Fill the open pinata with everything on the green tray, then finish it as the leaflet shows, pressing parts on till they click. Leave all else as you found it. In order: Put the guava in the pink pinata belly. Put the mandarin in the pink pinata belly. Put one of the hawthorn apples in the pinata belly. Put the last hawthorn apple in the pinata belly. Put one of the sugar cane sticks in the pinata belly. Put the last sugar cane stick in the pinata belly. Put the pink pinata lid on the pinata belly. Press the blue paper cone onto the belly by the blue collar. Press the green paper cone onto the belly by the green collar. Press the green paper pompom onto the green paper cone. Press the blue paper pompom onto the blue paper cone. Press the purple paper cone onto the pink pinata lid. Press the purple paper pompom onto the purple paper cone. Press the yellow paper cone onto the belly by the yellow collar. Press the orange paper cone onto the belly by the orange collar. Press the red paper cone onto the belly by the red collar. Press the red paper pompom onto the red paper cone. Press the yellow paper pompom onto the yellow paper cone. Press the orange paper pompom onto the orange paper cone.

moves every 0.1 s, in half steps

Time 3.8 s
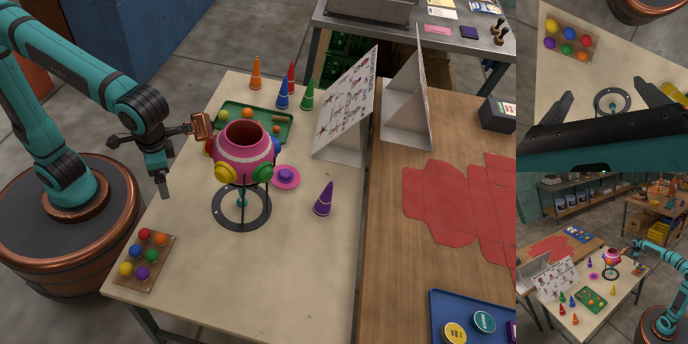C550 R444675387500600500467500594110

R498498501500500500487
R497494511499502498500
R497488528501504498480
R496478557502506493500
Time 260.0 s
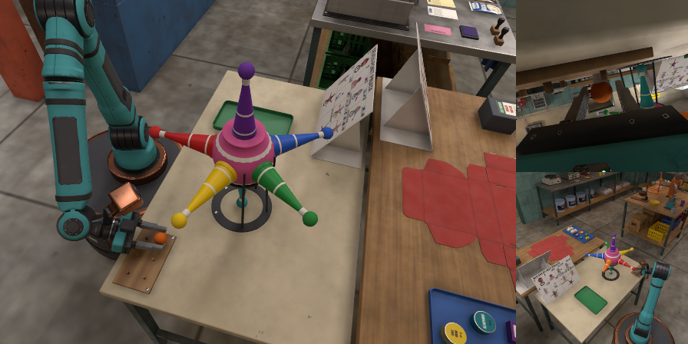C550 R442722369594534499501500600042

R498498501500500500460
R498498501500500500490
R501498502500500500490
R501498502500500500490
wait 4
R498482501
R498464501
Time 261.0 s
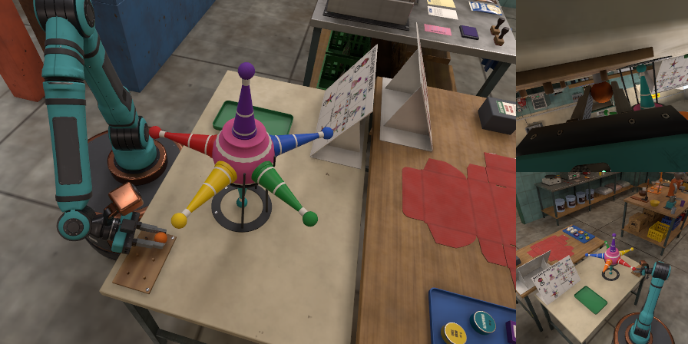C550 R442722369594534499501500600034

R496436501
R497418503498500501500
R495416503
R495428503496498501500
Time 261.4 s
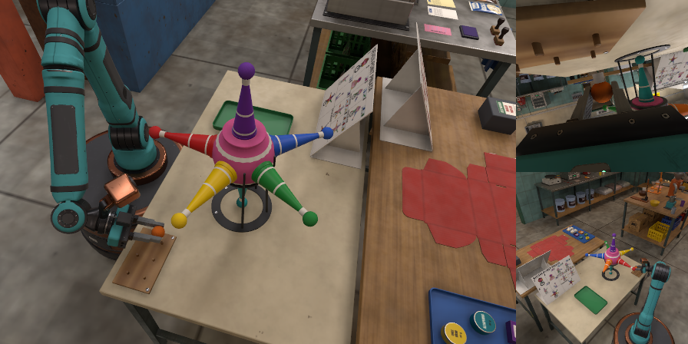C550 R442712369594535499501500600034

R495452503
hold
hold
hold
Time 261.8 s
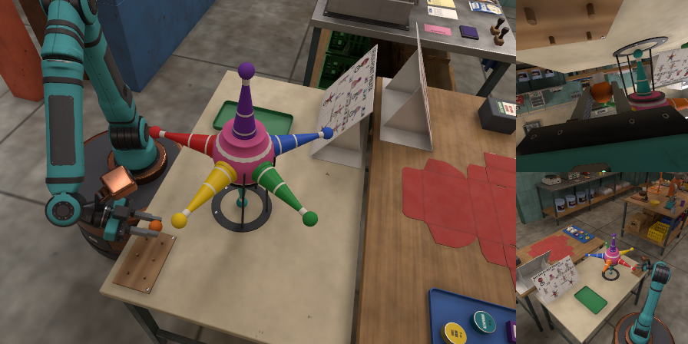C550 R441706370594535499500501600034

hold
hold
R497480505496500499500
R494458508492500502500
R489426515488498503500
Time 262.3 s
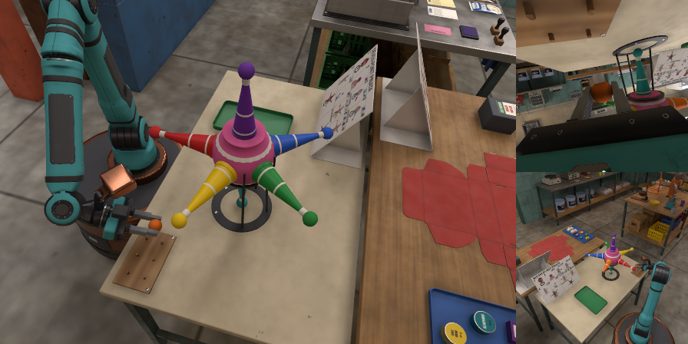C550 R441704370594535499500503600034

R488400524483496506500
R491380537480494509500
R494368549474492513500
R502366564471490516500
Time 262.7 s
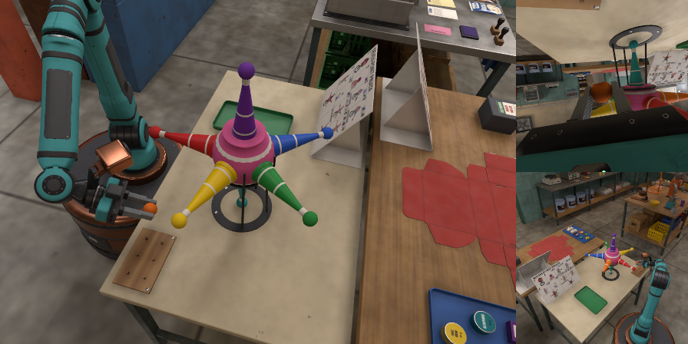C550 R440688374592539498497512599034

R511370574470490518500
R522378585468488521500
R531386595466488521500
R539398604466486521500
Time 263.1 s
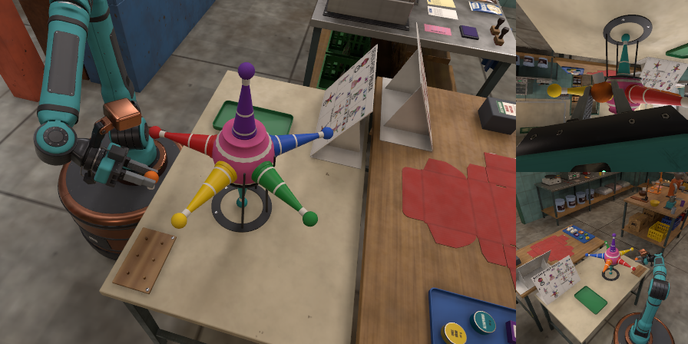C550 R442669386588548496489528595034

R547408610466486521500
R554420614468484521500
R560430619468484521500
R561440625468482519500
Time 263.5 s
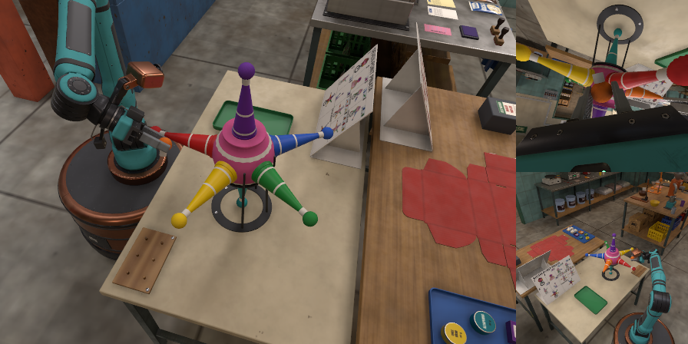C550 R450656403582557493478543588034

R564450628469482516500
R565458630469482514500
R565468632471482514500
R565476632470480512500
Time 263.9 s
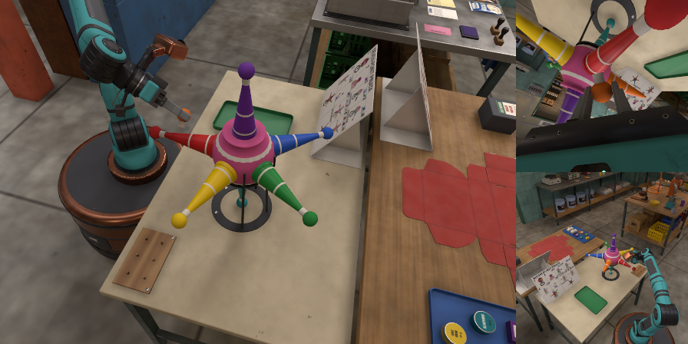C550 R461649423577563489466554577034

R563482632472478511500
R561490631471478509500
R560498627473478509500
R557506624473476507500
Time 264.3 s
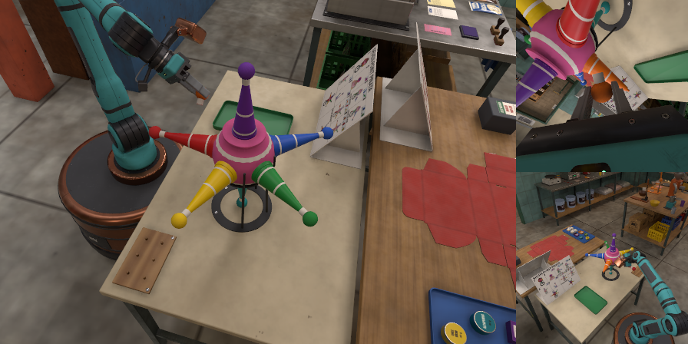C550 R471647443574566487455563563034

R556514620473476507500
R555522616471474508500
R556532612469472508500
R554542606468472510500
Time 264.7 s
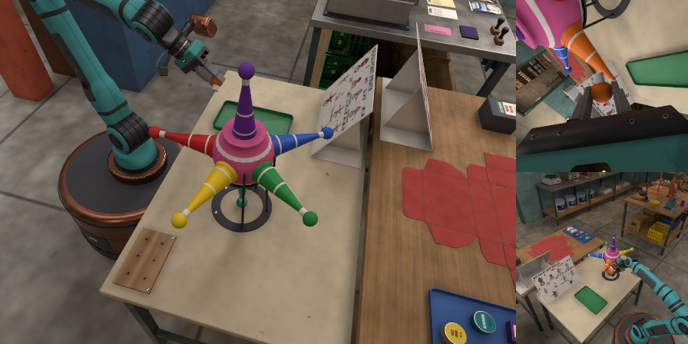C550 R479650461573567486445570546034

R556552595464472513500
R553558579461474516500
R552562557459476519500
R547564537458478521500
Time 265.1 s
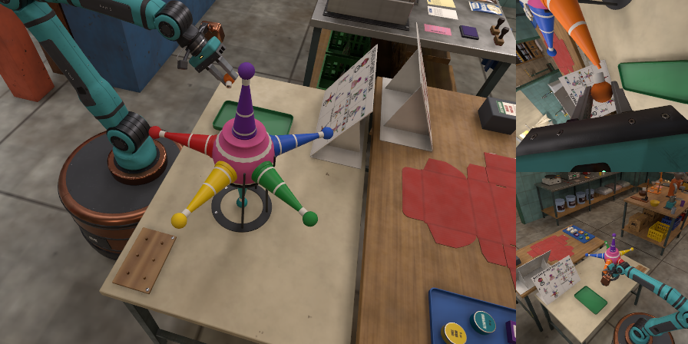C550 R488658474569569481435572523034

R542560520458482521500
R537552507462484520500
R529540501467488515500
R522530496476492512500
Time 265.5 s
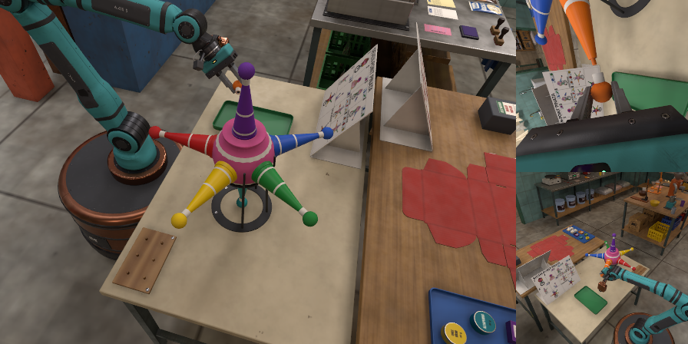C550 R494667476564572472426567502034

hold
R505508497493498504500
hold
hold
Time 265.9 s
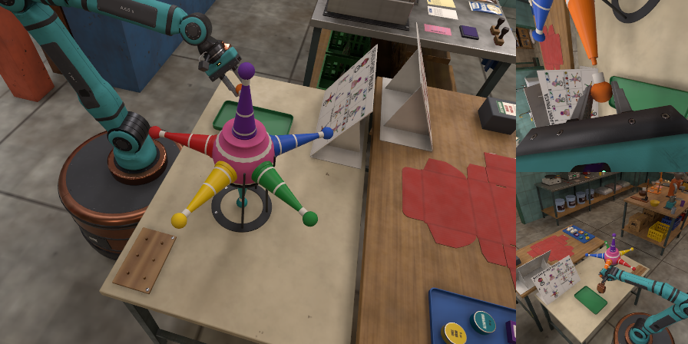C550 R496669476562572469424565496034

R498498501
hold
R498498499
R500498492502502499500
R502498483
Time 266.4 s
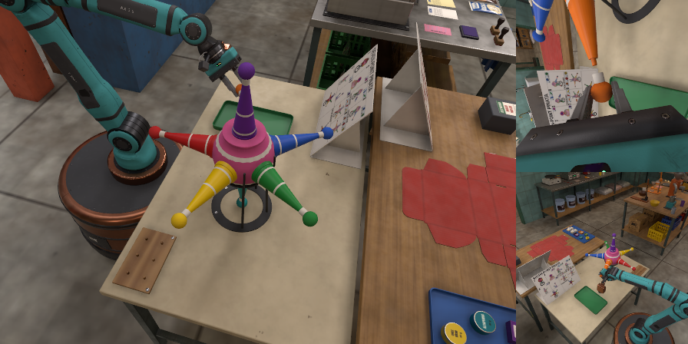C550 R496669476562572469424565497034

R503498479504502501500
R502498475
R502498475
R499498473500500500500
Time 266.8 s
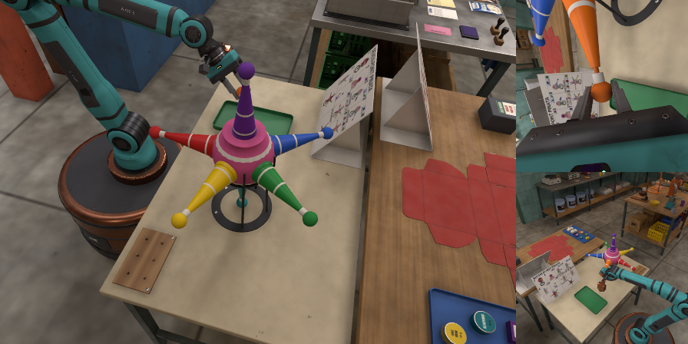C550 R496669472562573470423564498034

R500498477
R500498477
hold
hold
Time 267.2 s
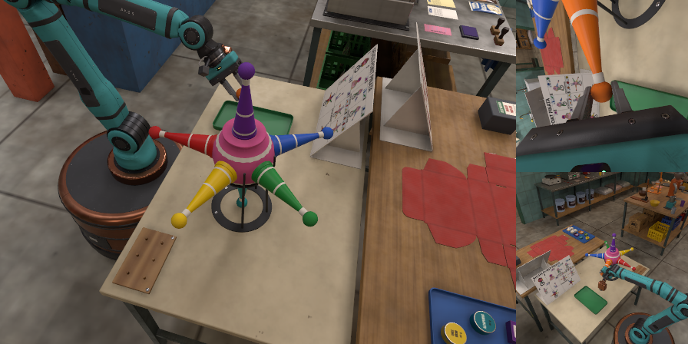C550 R496669470562573470423564498034

hold
hold
R499498498
R499498502
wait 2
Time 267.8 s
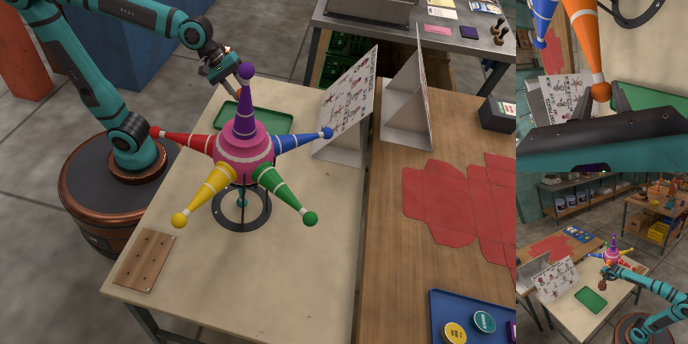C550 R496669470562572470423564498034

hold
hold
R498498499
R497498495500500500514
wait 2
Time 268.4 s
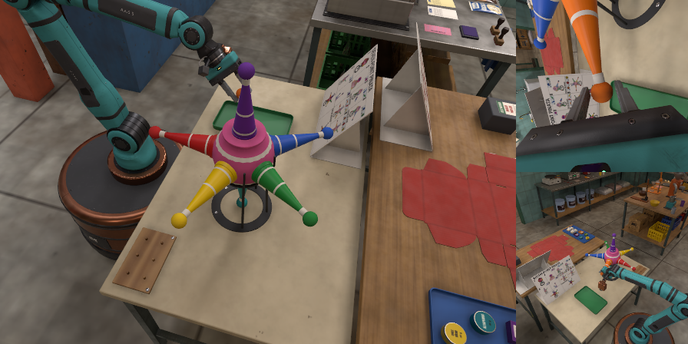C550 R496669470562572470423564498048

hold
R498496501
R489486507
R479474516
R460454523
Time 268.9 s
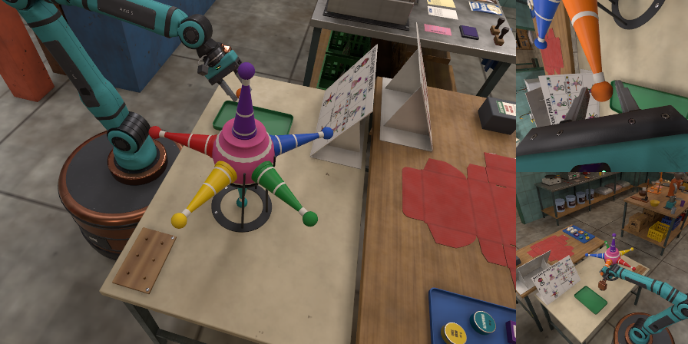C550 R495668470562573470423564498048

R445436529500500500531
R436424531
R432422532500500500540
R441432528500500500531
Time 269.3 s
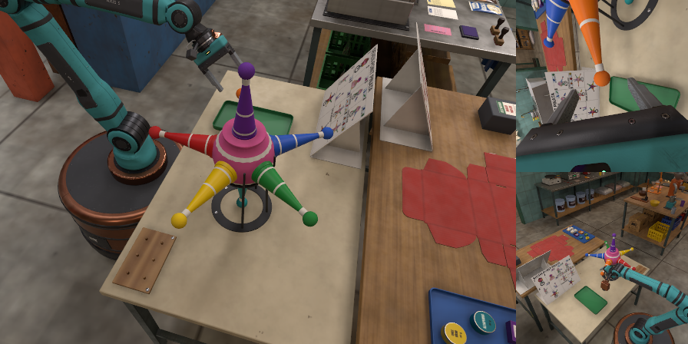C550 R487658475562572469423564498099

R454446522
R472466513
R485482506
hold
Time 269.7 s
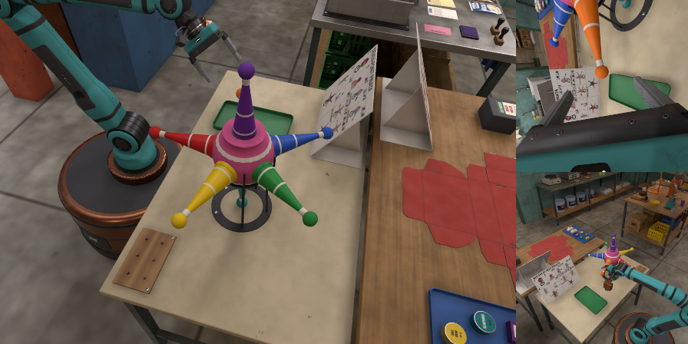C550 R481651478562572469424564498110

hold
hold
hold
hold
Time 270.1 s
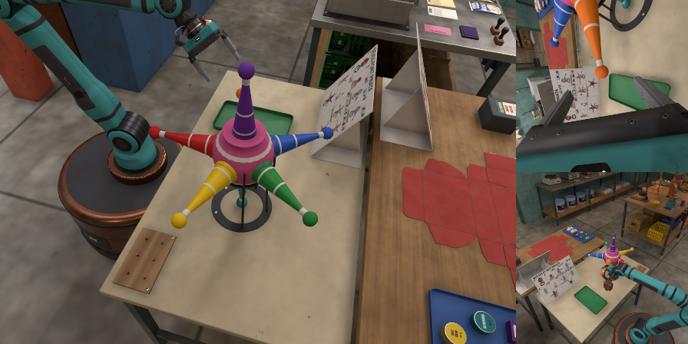C550 R481651478562572469423564498110

hold
R499500498
hold
hold
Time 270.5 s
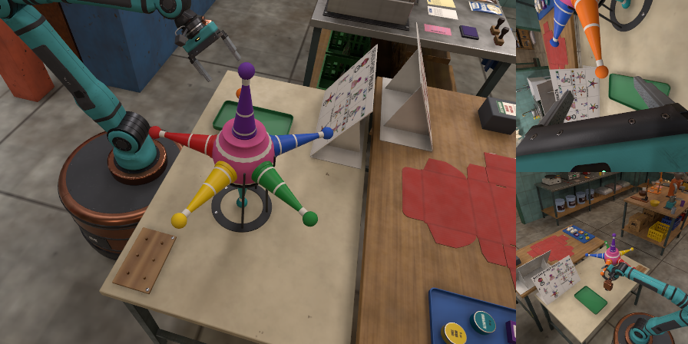C550 R481651478562572469423564498110

done
